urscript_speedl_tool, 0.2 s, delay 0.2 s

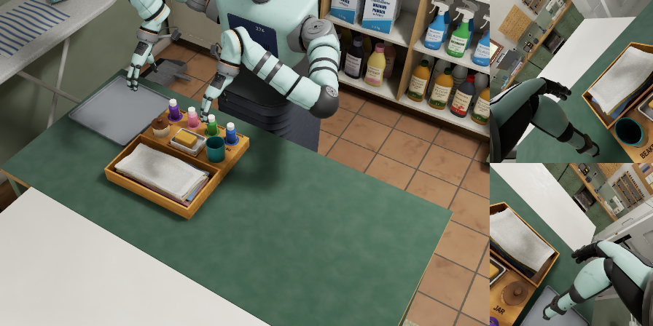R -320 1071 1315, 1 100 0, -56 0 -83, 81, tips 13 -10 103, 18 89 104, 3 89 105. L -103 1071 1171, 0 100 0, 55 0 83, 81, tips 12 11 103, 18 -89 104, 4 -89 105. Base. Camera 1333, -1 74 67, 100 2 0

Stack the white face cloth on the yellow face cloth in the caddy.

halt
